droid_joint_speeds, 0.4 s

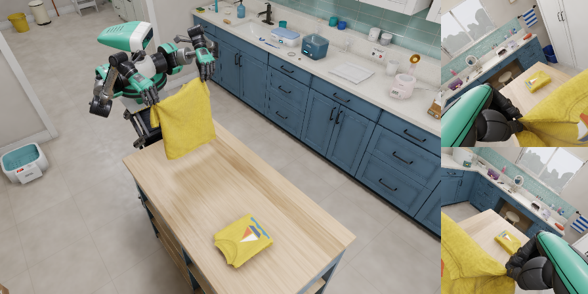R joints 99 27 -33 78 56 -100 24, 590 -161 461, 17 16 -97, 96 18 20, 0, tips 15 45 124, 22 53 126, 4 48 126, -13 47 122, -28 49 109. L joints 114 31 -60 78 73 -88 38, 584 96 465, 17 -18 -97, -97 17 -20, 0, tips 15 -42 125, 21 -55 127, 4 -49 126, -13 -47 122, -27 -49 109. Torso joints 259. Base. Camera 1640 -553 1200, -59 41 -69, 60 80 -5

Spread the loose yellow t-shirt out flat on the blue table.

[0.00, -0.01, -0.01, -0.03, -0.01, 0.02, -0.01, 1.00, 0.000, 0.000, 0.000, 0.000, 0.000, 0.000, 0.000, 0.000, 0.000, 0.000, 0.000, 0.000, 0.000, 0.000, 0.000, -0.02, 0.00, 0.00, -0.01, -0.01, 0.03, -0.01, 1.00, 0.000, 0.000, 0.000, 0.000, 0.000, 0.000, 0.000, 0.000, 0.000, 0.000, 0.000, 0.000, 0.000, 0.000, 0.000, 0.000, 0.000, 0.000, 0.000]
